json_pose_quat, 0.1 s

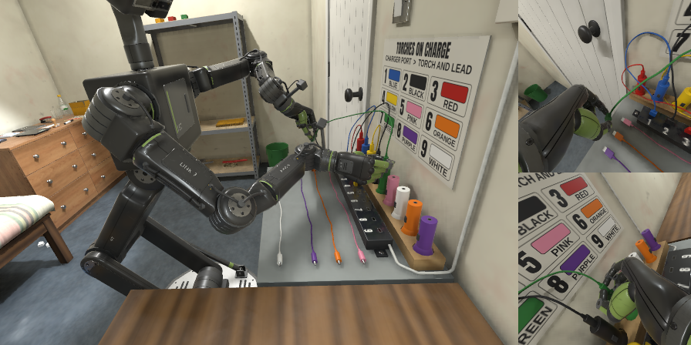R 666 -76 921, 94 29 -18, 30 -95 5, 0, tips 19 36 106, 20 57 107, 6 45 63, -10 43 56, -22 42 51. L 491 165 932, 31 -22 -92, -57 -82 0, 5, tips 13 -34 124, 16 -61 125, 7 -45 64, -10 -42 57, -22 -41 52. Base. Camera 396 -733 1241, -11 89 -44, 99 7 -11
{"right": {"position": [0.666, -0.076, 0.921], "rotation": [0.079, -0.755, -0.135, -0.637], "gripper": 0.000, "thumb": [0.019, 0.036, 0.106], "index": [0.020, 0.057, 0.107], "middle": [0.006, 0.045, 0.063], "ring": [-0.010, 0.043, 0.056], "little": [-0.022, 0.042, 0.051]}, "left": {"position": [0.491, 0.165, 0.932], "rotation": [0.057, 0.936, -0.293, 0.186], "gripper": 0.005, "thumb": [0.013, -0.034, 0.124], "index": [0.016, -0.061, 0.125], "middle": [0.007, -0.045, 0.064], "ring": [-0.010, -0.042, 0.057], "little": [-0.022, -0.041, 0.052]}, "base": [0.000, 0.000, 0.000]}

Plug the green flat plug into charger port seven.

{"right": {"position": [0.666, -0.076, 0.918], "rotation": [0.073, -0.758, -0.140, -0.633], "thumb": [0.019, 0.049, 0.099], "index": [0.021, 0.043, 0.099], "ring": [-0.011, 0.043, 0.057]}, "left": {"gripper": 0.000, "thumb": [0.014, -0.040, 0.122], "index": [0.017, -0.054, 0.123], "ring": [-0.010, -0.043, 0.057], "little": [-0.022, -0.041, 0.053]}}
